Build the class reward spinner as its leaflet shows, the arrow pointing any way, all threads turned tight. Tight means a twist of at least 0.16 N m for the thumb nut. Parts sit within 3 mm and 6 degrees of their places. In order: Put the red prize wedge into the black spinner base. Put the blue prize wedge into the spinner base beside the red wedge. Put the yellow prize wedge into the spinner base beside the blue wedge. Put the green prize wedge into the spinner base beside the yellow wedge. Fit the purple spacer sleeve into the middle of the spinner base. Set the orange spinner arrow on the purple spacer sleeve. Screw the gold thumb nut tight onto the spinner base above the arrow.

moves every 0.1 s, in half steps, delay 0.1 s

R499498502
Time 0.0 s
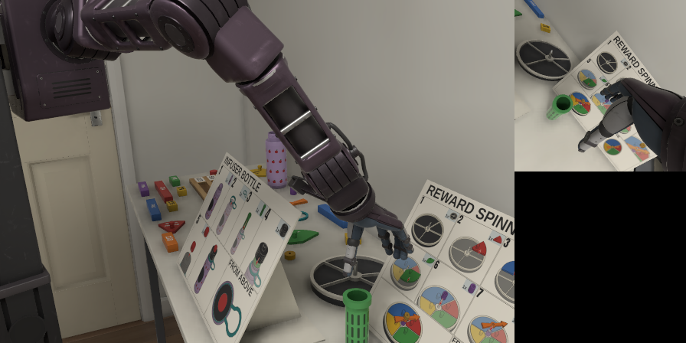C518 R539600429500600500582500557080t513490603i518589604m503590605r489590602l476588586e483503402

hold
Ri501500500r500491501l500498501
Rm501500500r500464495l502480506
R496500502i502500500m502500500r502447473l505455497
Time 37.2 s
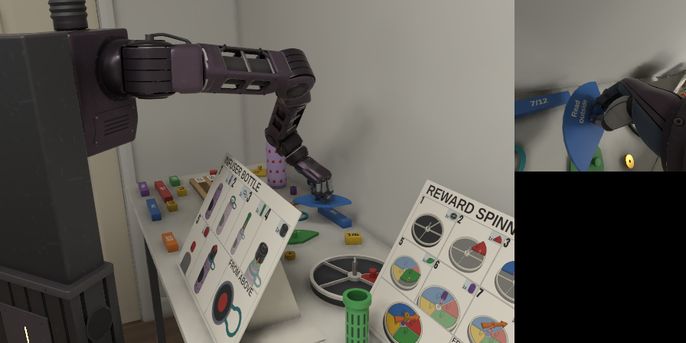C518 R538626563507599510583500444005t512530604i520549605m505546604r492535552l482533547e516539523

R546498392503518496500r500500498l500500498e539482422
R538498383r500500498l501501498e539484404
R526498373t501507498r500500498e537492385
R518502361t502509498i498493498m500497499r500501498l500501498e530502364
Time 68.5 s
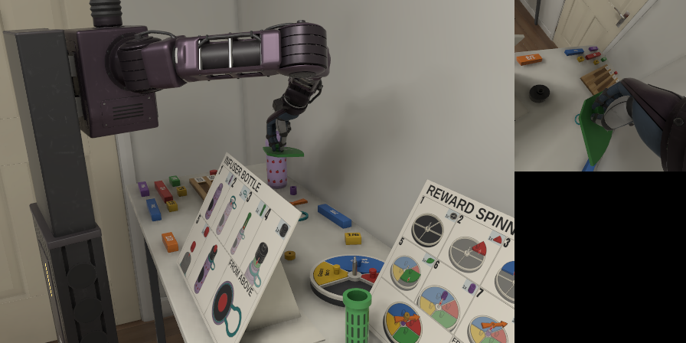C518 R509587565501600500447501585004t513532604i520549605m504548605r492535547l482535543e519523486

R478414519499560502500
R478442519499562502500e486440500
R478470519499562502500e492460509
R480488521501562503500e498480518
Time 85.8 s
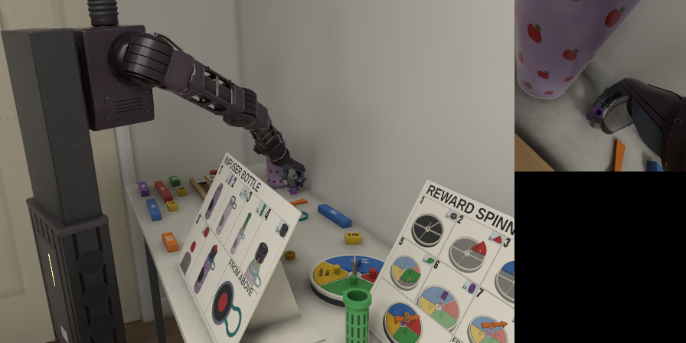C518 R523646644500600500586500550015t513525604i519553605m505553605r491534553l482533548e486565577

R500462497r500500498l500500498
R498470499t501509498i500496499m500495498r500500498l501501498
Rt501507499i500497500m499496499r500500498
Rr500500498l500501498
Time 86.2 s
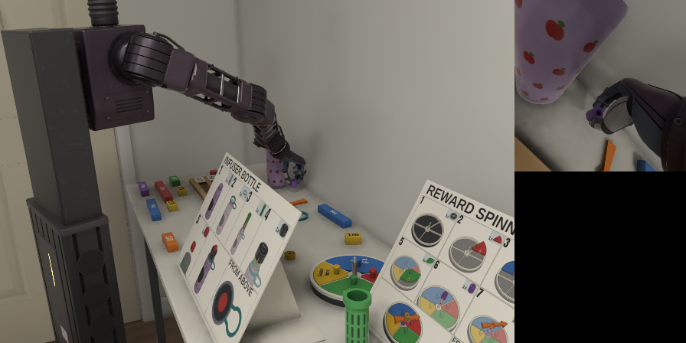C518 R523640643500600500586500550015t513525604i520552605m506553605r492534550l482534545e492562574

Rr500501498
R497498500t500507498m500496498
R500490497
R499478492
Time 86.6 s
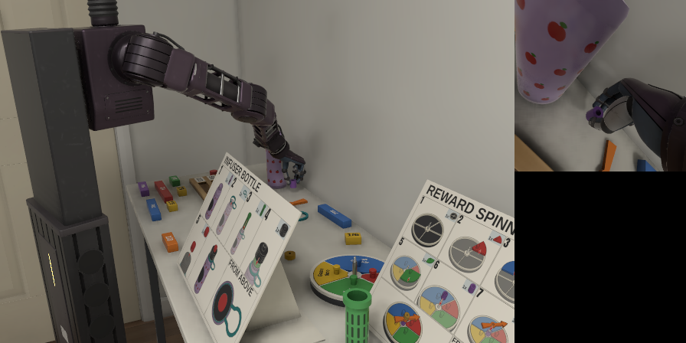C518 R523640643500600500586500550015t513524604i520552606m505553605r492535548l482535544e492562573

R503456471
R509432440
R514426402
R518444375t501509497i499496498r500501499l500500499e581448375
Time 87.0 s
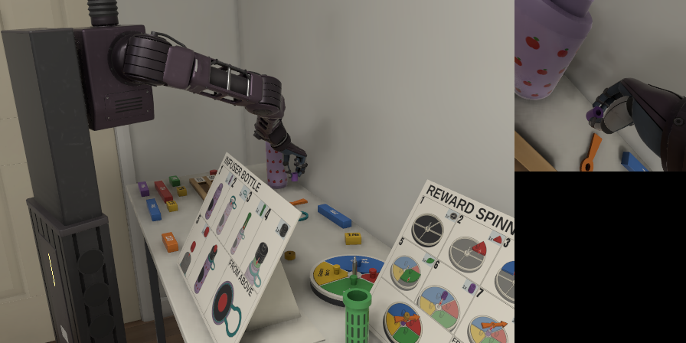C518 R524631636501600500586499550015t513524604i520552606m505553605r492535548l482535544e501556566

R520466360499504502500t501510497m500495498e562462372
R519486358499512502500t501511497i499495498e543474377
R518498356499524502500e527484382
R518500359500540500500l500501500
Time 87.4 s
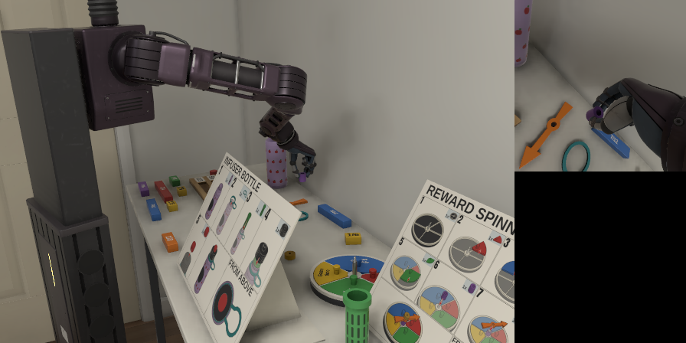C518 R528625613500600500588500547015t513525604i520552605m505553605r492536547l482535543e514549542

R520500358500552500500
R520500358500558500500
R518502356499560502500e494494410
R518502359497562500500e491490417
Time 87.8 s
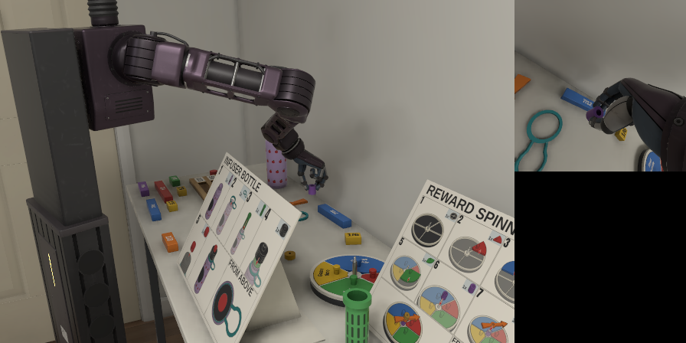C518 R533625582500600501599500513015t513525604i520552605m505553605r492536547l481535543e516548521

R520500358497562500500e487488419
R519500358497562500500e486478426
R520500360498562499500e485474430
R520500360498562499500e479478431
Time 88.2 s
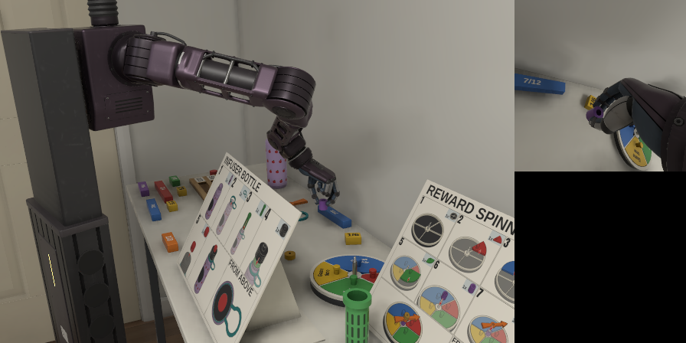C518 R537625554500600500596500472015t513525604i520552605m505553605r492536547l481535543e514545505

R518500362497562500500e474486429
R520500360499560502500t500508498i500496499r500500499e471482432
R520500360500560500500t500506499i500497500m500496499
R520498360498560499500
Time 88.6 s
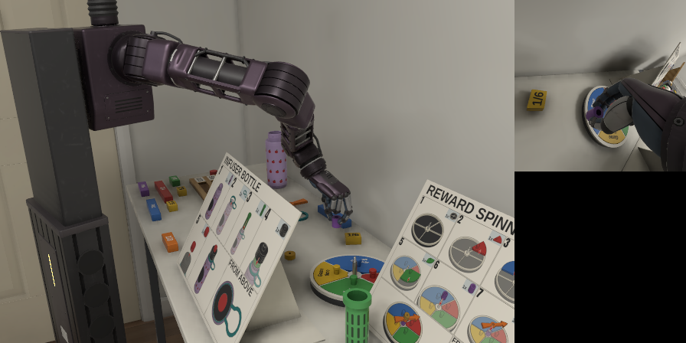C518 R541625530500600500579500439015t513525604i520552605m505553605r492536547l481535543e509541491

R516502371497558500500t500507498
R514510389497550500500
R513516422500536500500
R506518458500518500500
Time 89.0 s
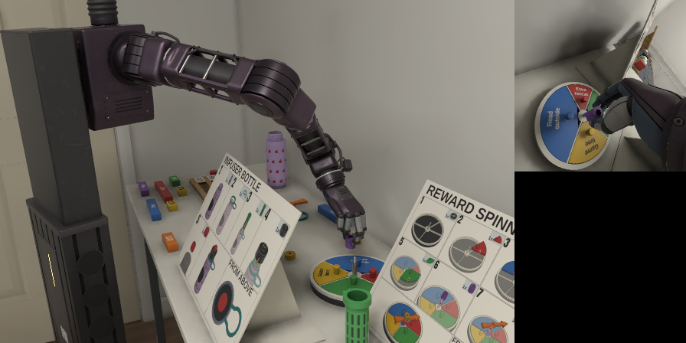C518 R545627502500600499547500412015t512524604i520552606m505553605r492536547l481536543e504539482

R501514483498508499500
hold
hold
hold
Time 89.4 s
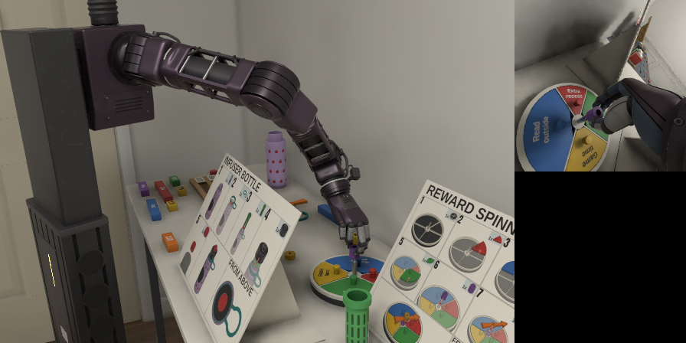C518 R546629498500600499542499409015t512524604i520552606m505553605r492536547l481536543e504540481

hold
hold
R499498504
R501498506
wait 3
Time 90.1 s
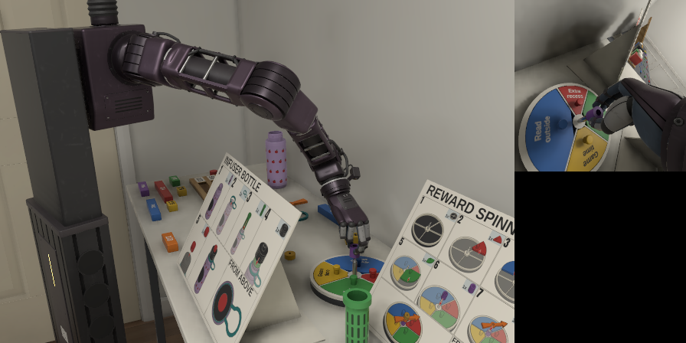C518 R546629498500600499542499409015t512524604i520552606m505553605r492536547l481536543e504540482

R496506502498498496500
R497512503497498495500
R497518503497498495500
R499520502497500497500t501507499i499497499m500495498
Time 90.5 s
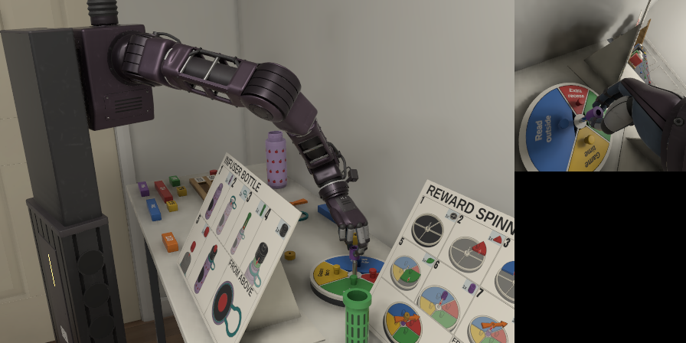C518 R546630499502600498543497410015t512524604i520552606m505553605r492536547l481536543e504541482

R497524500
R499528502
R499532502
R499532502e509514520
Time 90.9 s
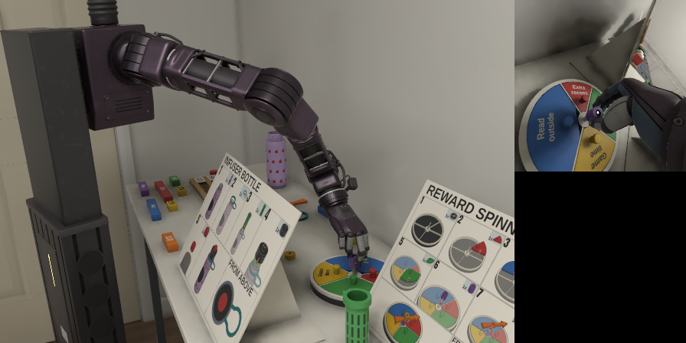C518 R546636499503600497543496410015t513524605i520552606m505552605r492536547l481536543e505544485

R499526502
R499516502t501506498i500498499m499497498r500500501
Rl501499501
Rm500497499
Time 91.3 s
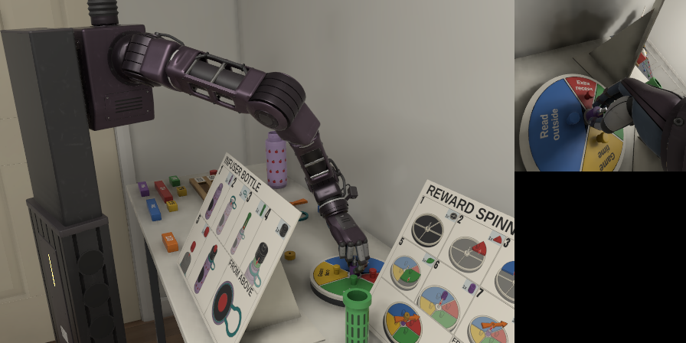C518 R546641499503600497543496410015t513524604i520552605m505553605r492536547l481535543e507546488

Rt501507498i500497499m500496499
hold
Ri499496499m500495498l500500499
Rt500504499i500498499m500498499
Rt499500500i500501500m500501500l500500501
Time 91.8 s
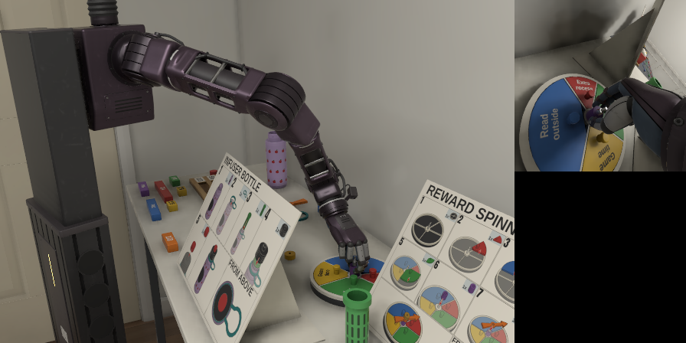C518 R546641499503600497543496410015t513525604i520552605m505553605r492536548l482535543e507546488

Rt500498500i500503500m500503500l500500501
Rt500496500i500504500m500504500
Rt500496500i500504500
Rt500498500i500504500m500503500r500500501l500500501
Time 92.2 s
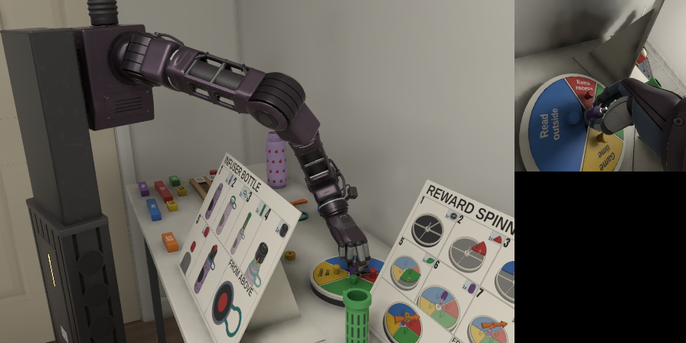C518 R546641499503600497543496410019t513523604i520554605m505555605r492536548l482535544e507546488

Rt500499500m500502500r500500503l501499503
Rr500498505l500499503
R497492500l500500503
R497478500r500500503l500500502
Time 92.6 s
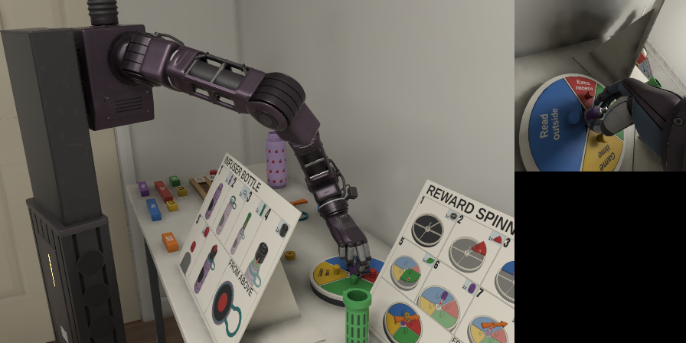C518 R546641499503600497543496410025t513520604i520559605m505558605r492536550l482534546e507546488

R501452506t500496500i500504500m500504500r500500502
R500428516501498498500l500500501
R501422543501492498500r500500501l500500501
R502438579503486497500r500500501
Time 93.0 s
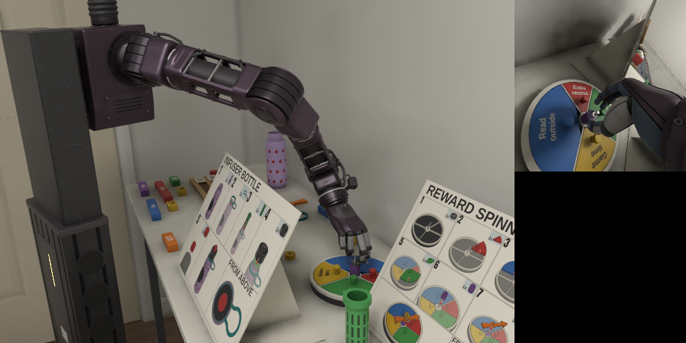C518 R546633500503600497543496410031t513518604i520562605m505561605r492534554l482534548e505542484

R502462613503482497500l501499501e531488547
R501482636505478497500l501499501e545488577
R499494642505476497500e549488595
R492500644505474497500e540496596
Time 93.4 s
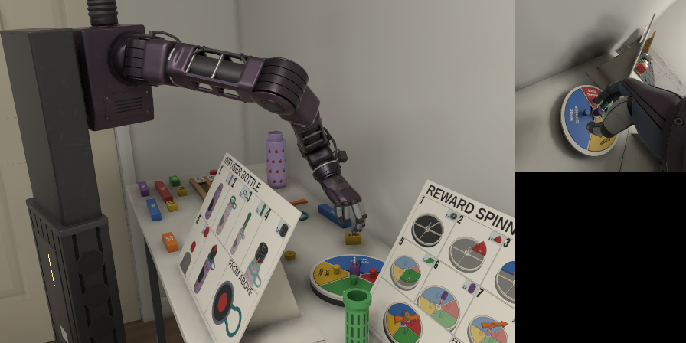C518 R546624515505600499551497414033t513516604i520563605m505562605r492534555l482533549e510539491

R486500642505474497500e533500601
R480500640505474497500e527498603
R475498640505474497500e518504601
R470498639508476496500e511506600
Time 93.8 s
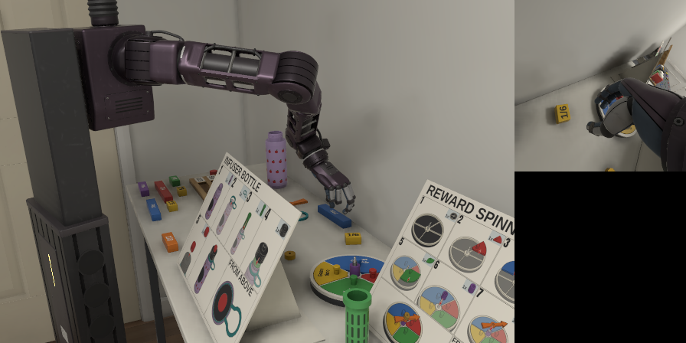C518 R544624547508600504567498426033t513516604i520563605m505562605r492534555l482533550e517538511

R464500637507478498500e504506602
R460500636507480498500e497504610
R454498636504484498500e488502618
R450498635e477500621
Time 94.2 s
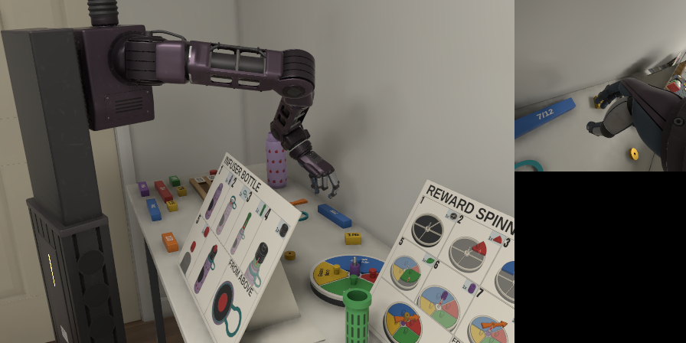C518 R538624574508599510578500437033t513516604i520563605m505562605r492534555l482533550e518539532

R444508633501496498500e463504633
R438524634e446516637
R439546621e432542626
R441572609e419572604
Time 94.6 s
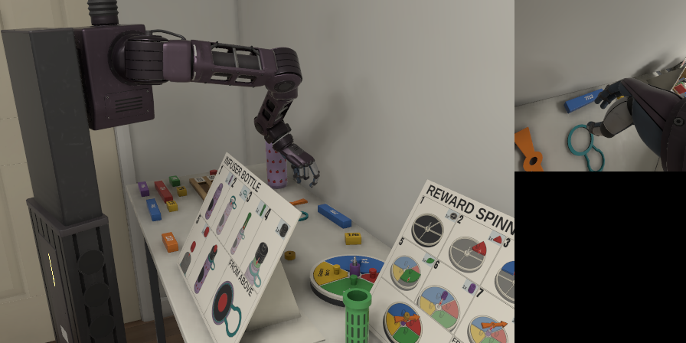C518 R528626600509599511580500440033t513516604i520563605m505562605r492534555l482533550e511541558

R455576579e423582571
R470562545e442568538
R487536518
R495516503
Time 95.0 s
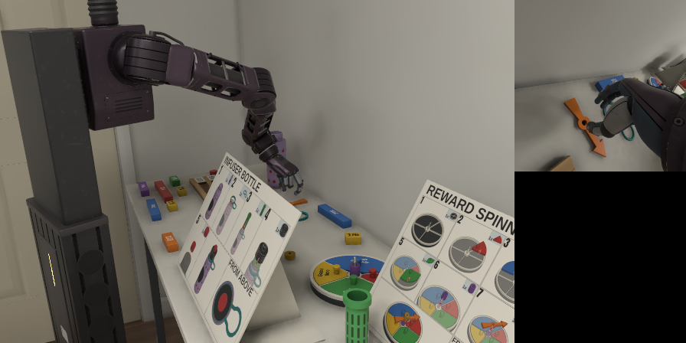C518 R519639617508599511580500440033t513516604i520563605m505562605r492534555l482533550e496554574

hold
R498500499
R498500499500500500500
R498502499
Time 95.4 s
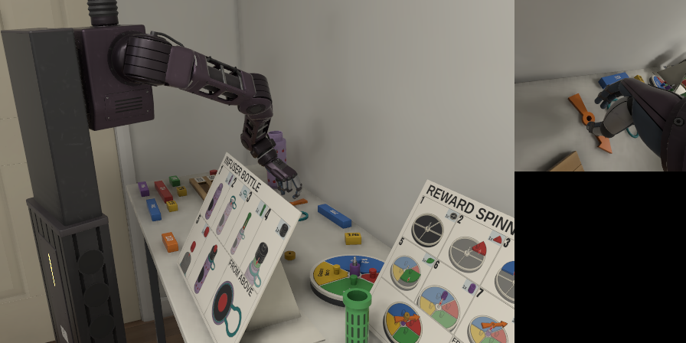C518 R518641618509599511580500440033t513516604i520563605m505562605r492534555l482533550e495557574

R498516499
R498534499
R497540500
R497532500
